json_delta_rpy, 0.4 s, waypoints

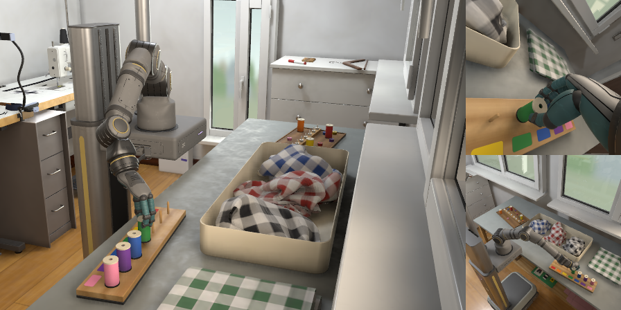R 297 -561 84, 4 -2 -100, 79 -61 5, 22, tips 13 20 105, 21 55 106, 5 54 105. Base. Camera 774 -1443 580, -28 91 -32, 95 30 2

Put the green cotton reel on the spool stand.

{"arm": {"position": {"x": -0.5, "y": -0.5, "z": -11.5}, "grip": 0.09, "thumb": {"thumb_x": 2.3, "thumb_y": 17.6, "thumb_z": -5.0}, "index": {"index_x": -1.9, "index_y": -11.6, "index_z": -3.7}, "middle": {"middle_x": -0.1, "middle_y": -5.9, "middle_z": -2.1}}, "base": {"forward": 0.0, "left": -0.2, "turn_left": 0.0}}
